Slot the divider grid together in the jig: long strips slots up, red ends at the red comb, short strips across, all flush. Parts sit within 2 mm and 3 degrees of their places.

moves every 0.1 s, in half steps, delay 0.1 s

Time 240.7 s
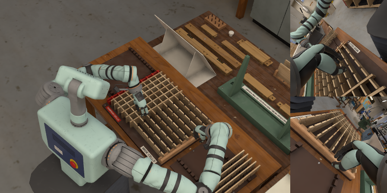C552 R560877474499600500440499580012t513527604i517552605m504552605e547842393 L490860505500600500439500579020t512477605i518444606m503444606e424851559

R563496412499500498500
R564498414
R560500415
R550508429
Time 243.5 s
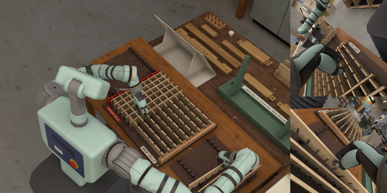C552 R582879445501600500440500580002t513531604i517546605m503545605e543837381 L490860505500600500439500579020t512477605i518444606m503444606e424851559

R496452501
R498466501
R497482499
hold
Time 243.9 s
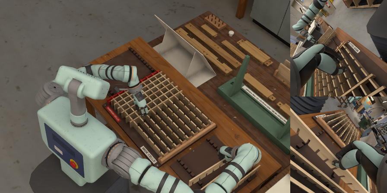C552 R582870446501600500440500580002t513531604i517546605m503545605e544831381 L490860505500600500439500579020t512477605i518444606m503444606e424851559

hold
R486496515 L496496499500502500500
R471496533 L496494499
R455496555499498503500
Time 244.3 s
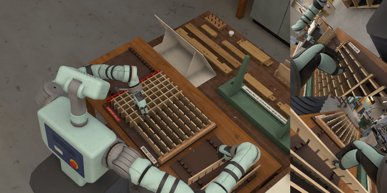C552 R581870447500600500440500580002t513531604i517546605m503545605e544830381 L490860505500600500440500580020t512477605i518444606m503444606e424851559

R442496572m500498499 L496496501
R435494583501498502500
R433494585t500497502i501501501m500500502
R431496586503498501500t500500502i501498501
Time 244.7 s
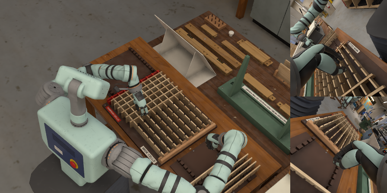C552 R568870464499600499438500579000t513535603i517543604m503542604e546833386 L490860505500600500440500580020t512477605i518444606m503444606e425851560

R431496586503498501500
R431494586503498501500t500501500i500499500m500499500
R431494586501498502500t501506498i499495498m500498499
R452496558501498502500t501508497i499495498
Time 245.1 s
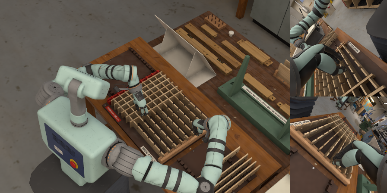C552 R554869483498600499437500578000t512534605i518542606m503542606e550838397 L490860505500600500440500580020t512477605i518444606m503444606e425850560

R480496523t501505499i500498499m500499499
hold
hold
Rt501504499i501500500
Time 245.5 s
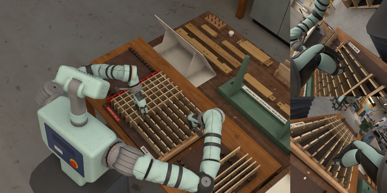C552 R550869488498600499437499577000t512534605i518540605m503541605e551840403 L490860505500600500440500580020t512477605i518444606m503444606e425850560

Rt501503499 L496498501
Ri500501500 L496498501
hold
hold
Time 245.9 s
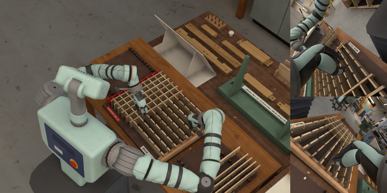C552 R550869488498600500437499577000t512533605i518541605m503541605e551840403 L490860505500600500440500580020t512477605i518444606m503444606e424851560

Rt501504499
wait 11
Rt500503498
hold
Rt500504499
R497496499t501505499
